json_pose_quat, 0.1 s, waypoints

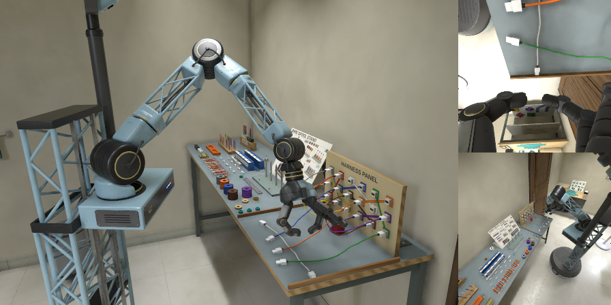R 667 -15 144, 17 -34 -93, 94 33 6, 25, tips 0 -25 158, 30 124 158, 0 23 160, -30 124 157. Base. Camera 555 -996 719, -12 95 -29, 99 11 -4
{"arm": {"position": [0.667, -0.015, 0.144], "rotation": [0.172, 0.574, 0.796, -0.089], "gripper": 0.025, "thumb": [0.000, -0.025, 0.158], "index": [0.030, 0.124, 0.158], "middle": [0.000, 0.023, 0.160], "ring": [-0.030, 0.124, 0.157]}, "base": [0.000, 0.000, 0.000]}

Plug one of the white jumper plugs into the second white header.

{"arm": {"position": [0.689, -0.032, 0.052], "rotation": [0.194, 0.557, 0.801, -0.101], "gripper": 0.026, "thumb": [0.000, -0.026, 0.157], "index": [0.030, 0.125, 0.157]}}
